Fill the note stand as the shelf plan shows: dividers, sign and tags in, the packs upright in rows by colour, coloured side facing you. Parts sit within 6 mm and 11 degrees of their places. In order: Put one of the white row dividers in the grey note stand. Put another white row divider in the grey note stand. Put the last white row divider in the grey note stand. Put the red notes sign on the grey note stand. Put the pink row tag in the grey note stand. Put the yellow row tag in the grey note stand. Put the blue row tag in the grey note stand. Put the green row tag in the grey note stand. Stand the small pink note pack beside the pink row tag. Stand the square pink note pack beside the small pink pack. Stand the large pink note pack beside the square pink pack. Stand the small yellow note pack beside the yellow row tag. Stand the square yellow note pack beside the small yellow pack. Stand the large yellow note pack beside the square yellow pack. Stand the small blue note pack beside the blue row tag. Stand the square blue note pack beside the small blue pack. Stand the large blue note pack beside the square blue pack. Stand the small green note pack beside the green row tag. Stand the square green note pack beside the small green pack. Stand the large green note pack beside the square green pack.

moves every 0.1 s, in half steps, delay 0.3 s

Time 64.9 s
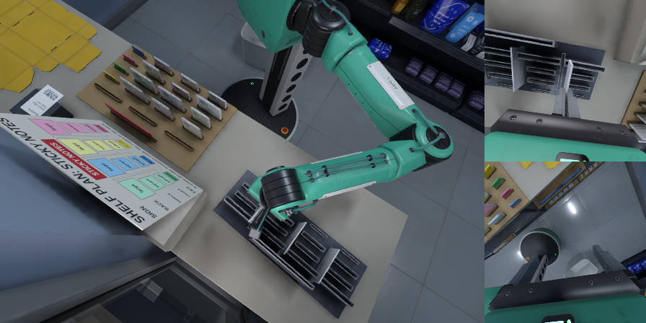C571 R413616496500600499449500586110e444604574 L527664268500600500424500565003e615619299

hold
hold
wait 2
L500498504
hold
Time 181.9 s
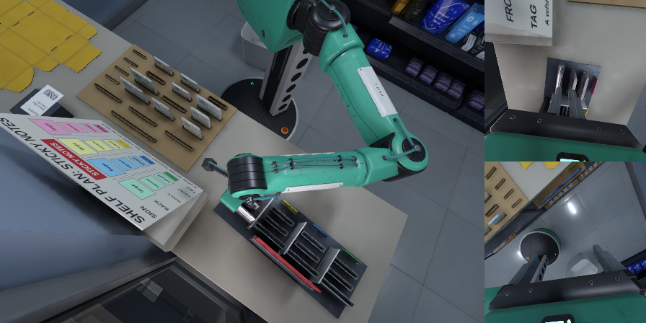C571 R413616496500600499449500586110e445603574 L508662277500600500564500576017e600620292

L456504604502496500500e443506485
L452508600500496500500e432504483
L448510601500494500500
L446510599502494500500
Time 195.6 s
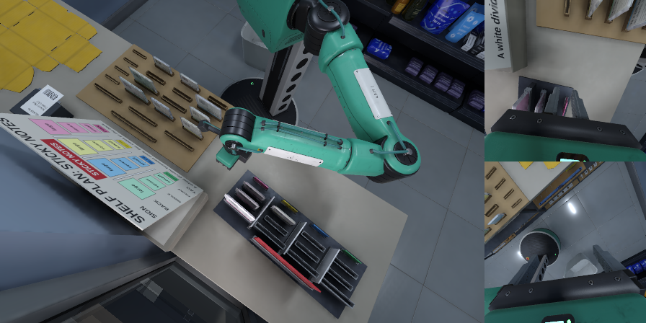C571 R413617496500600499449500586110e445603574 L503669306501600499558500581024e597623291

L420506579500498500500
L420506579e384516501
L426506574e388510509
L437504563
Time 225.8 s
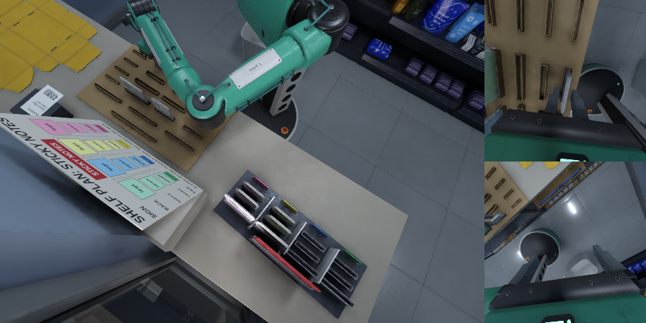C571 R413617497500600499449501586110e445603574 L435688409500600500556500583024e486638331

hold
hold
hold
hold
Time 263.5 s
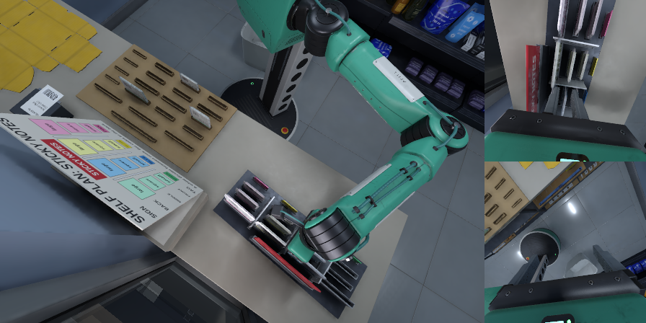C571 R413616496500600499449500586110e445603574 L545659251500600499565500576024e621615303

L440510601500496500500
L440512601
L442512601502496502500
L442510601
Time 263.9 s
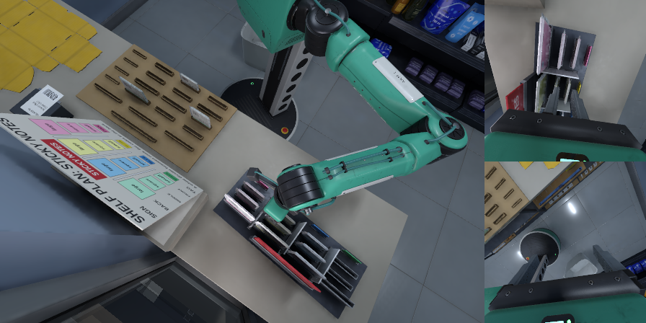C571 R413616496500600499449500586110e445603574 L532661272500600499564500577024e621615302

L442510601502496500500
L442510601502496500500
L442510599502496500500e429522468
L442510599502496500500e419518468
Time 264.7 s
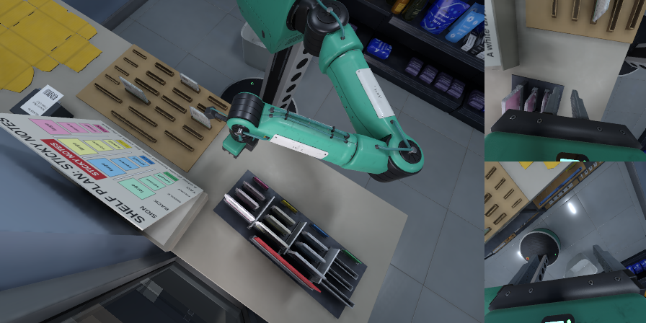C571 R413617496500600499449500586110e445603574 L507665314501600500559500581024e599623292

L442508599502498500500e375526492
L442508599500498500500
L444508599500498500500
L444510599
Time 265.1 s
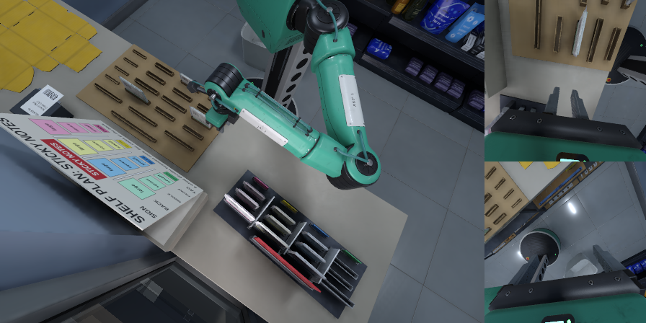C571 R413617497500600499449500586110e445603574 L495668335500600500557500582024e577629288

L444510599e372510526
L444510599e378488530
L442508599e379490540
L444508597e384504550
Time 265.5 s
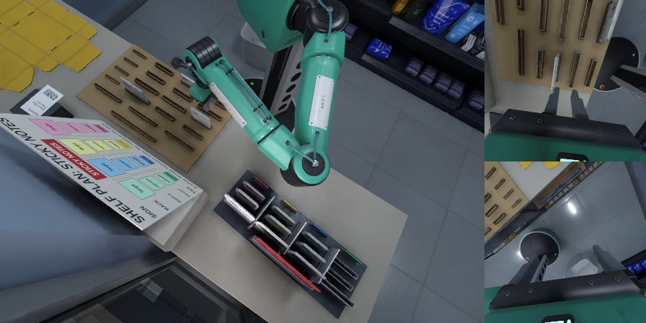C571 R413617497500600499449500586110e445603574 L482670356501600499556500583024e549634290

L445510595e392510555
L449510588
L460506571
L474504550
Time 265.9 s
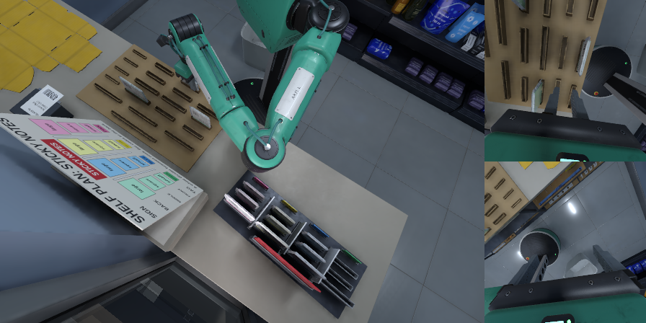C571 R413617497500600499449500586110e445603574 L470672377501600499556500583024e522633298

L488502525
L497500508
hold
hold
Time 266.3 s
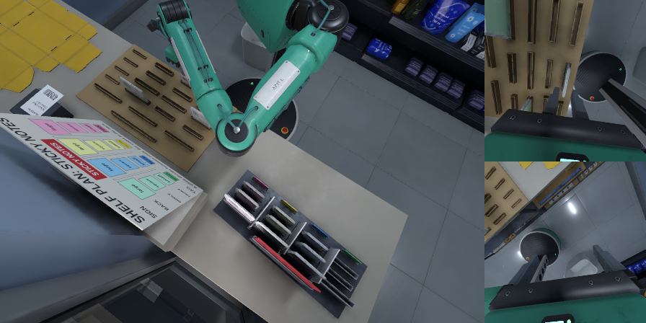C571 R413617497500600499449501586110e445603574 L462674391501600499556500583024e506635309

hold
hold
L504500498
L506500496
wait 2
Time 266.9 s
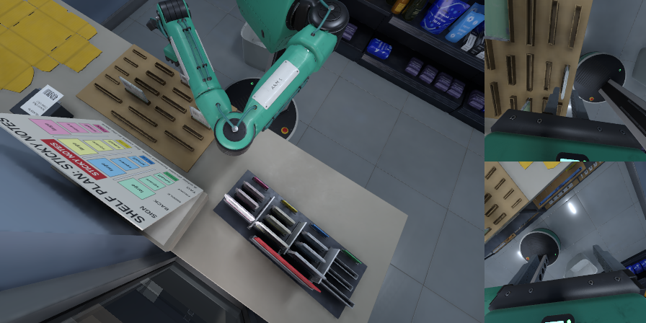C571 R413617497500600499449501586110e445603574 L462674391500600500556500583024e505635310

hold
L504520500
L504540500
L504554498
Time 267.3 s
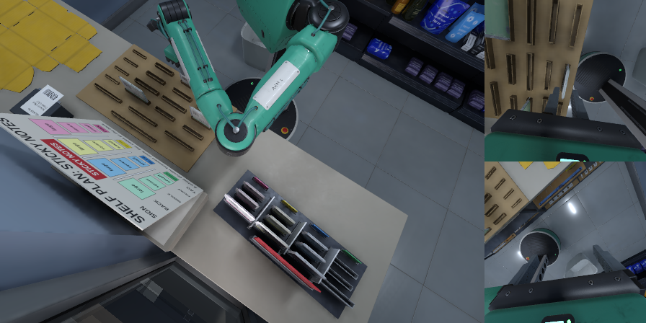C571 R413617497500600499449501586110e445603574 L462674390500600500556500583024e505635310

L504552498
L504544500
L502530500
L502516500
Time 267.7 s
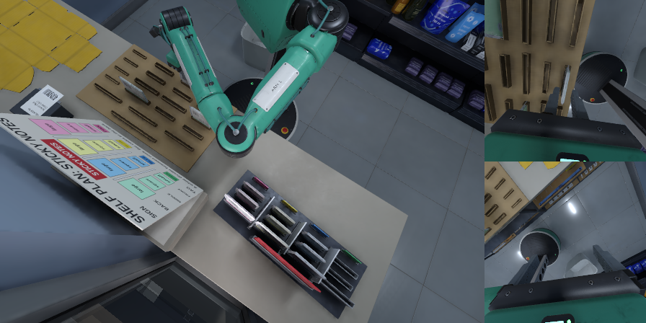C571 R413617497500600499449501586110e445603574 L462681390500600500556500583024e507639310

hold
hold
L502498500500502500476
hold
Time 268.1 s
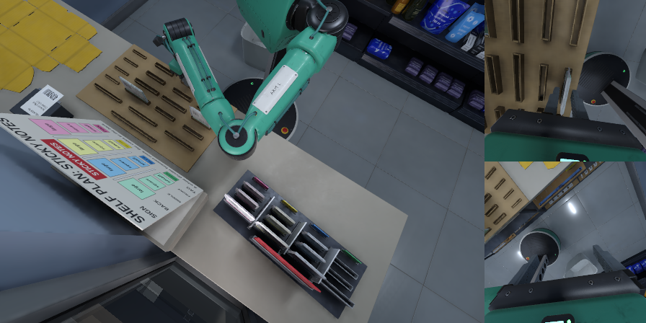C571 R413617497500600499449501586110e445603574 L462689390500600500556500583024e508643310

hold
hold
hold
hold
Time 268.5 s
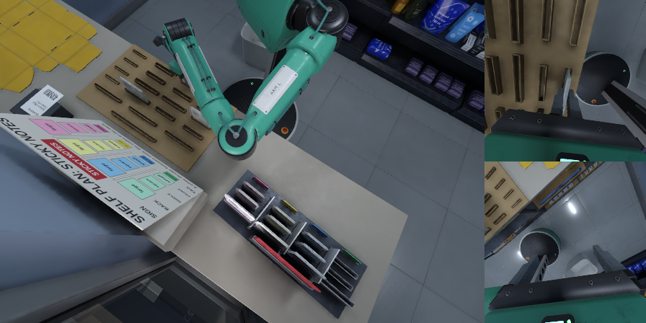C571 R413617497500600499449501586110e445603574 L462689390500600500557500582007e508643310

L504482500
L504466498
L505450494
L513446485
L533454463
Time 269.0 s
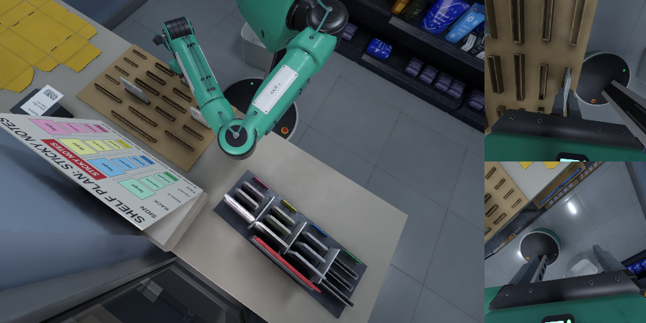C571 R413617497500600499449501586110e445603574 L462686390500600500557500582007e508643310

L551468440
L566476420
L571478414
L573480414
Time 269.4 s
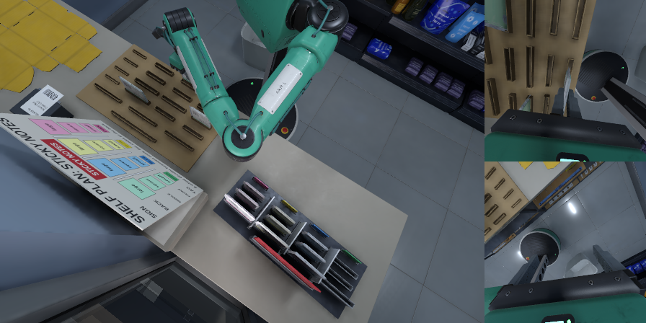C571 R413617497500600499449501586110e445603574 L467677385500600500557500582007e510637306

L573480414500500500500e625476452
L571482414e631474459
L571484412
L573488412500502498500
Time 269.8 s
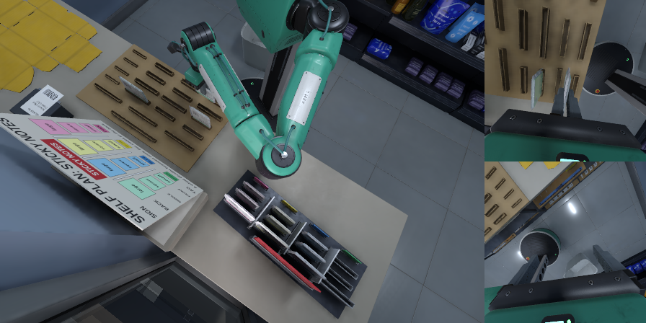C571 R413617497500600499449501586110e445603574 L481672367500600500557500582007e532634294

L573490412
L573492412498502500500
L573492412498502500500
L573492412500504500500
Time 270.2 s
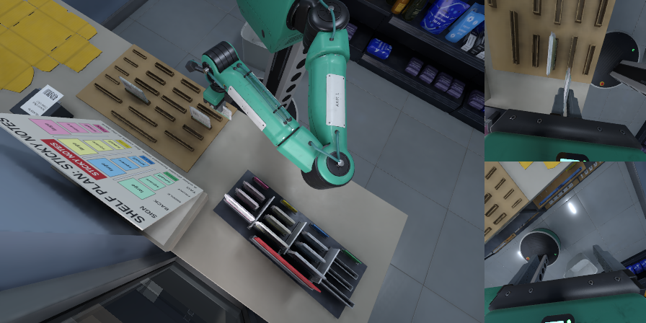C571 R413617497500600499449501586110e445603574 L496670348500600500558500582007e561629287

L573492412
L573492412498502500500
L573492412498504500500
L573492414
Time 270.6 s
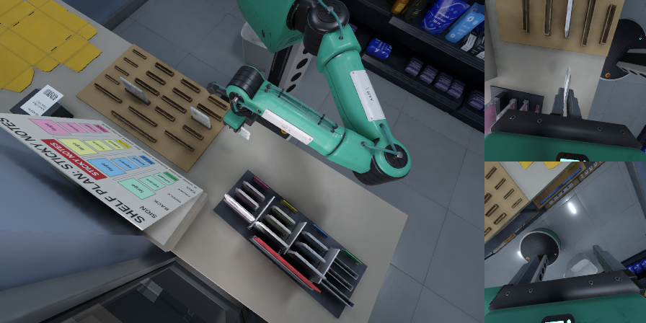C571 R413617497500600499449501586110e445603574 L511668330500600501559500581007e592624290

L571492414500502500500
L571490412498504500500e574480548
L571492412e566486547
L573492412498502500500e554488544
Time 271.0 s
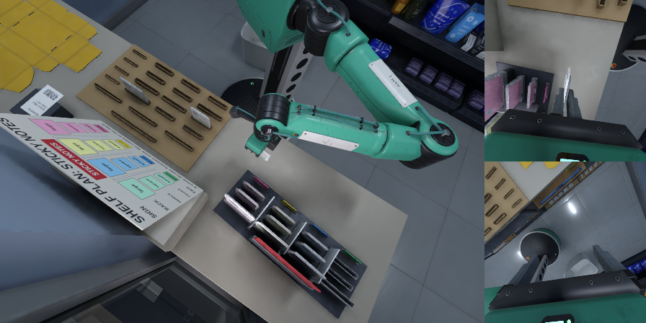C571 R413616497500600499449501586110e445603574 L526667311500600501561500579007e616617300

L573492414500502498500
L573492414500504498500
L571492414
L571494414
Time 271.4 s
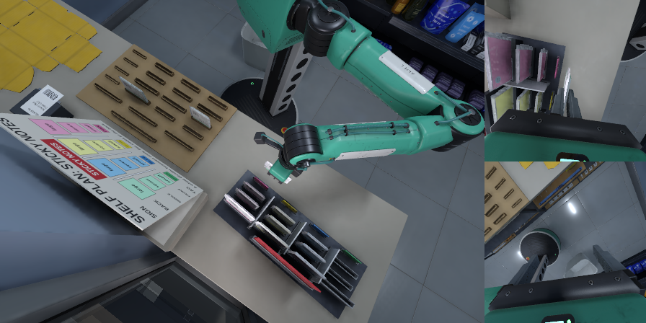C571 R413617496500600499449500586110e445603574 L541665292499600500563500578007e631613310

L573496412498500500500e517500517
L573496412498502500500
L571496414
L571498414
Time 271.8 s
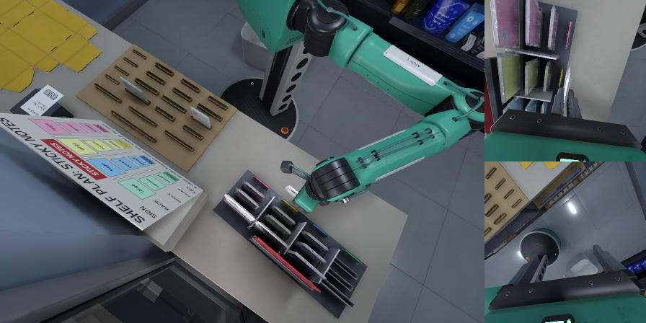C571 R413616496500600499449500586110e445603574 L556664273500600501564499577007e638611316

L571498414
L571498414
L571498412e482508481
L571498412e478510478
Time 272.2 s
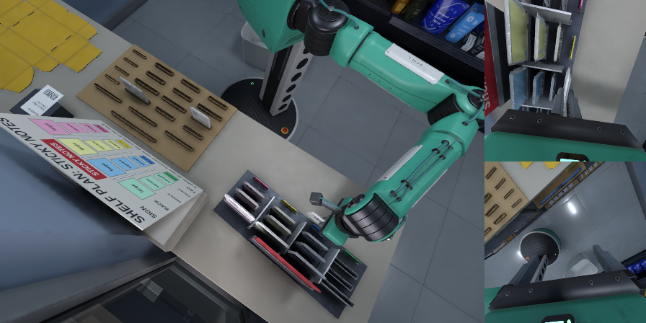C571 R413617496500600499449500586110e445603574 L571664254500600501565500576007e639610318

L567500416e474510474
L558510427e474508476
L546524442e476512478
L531542463
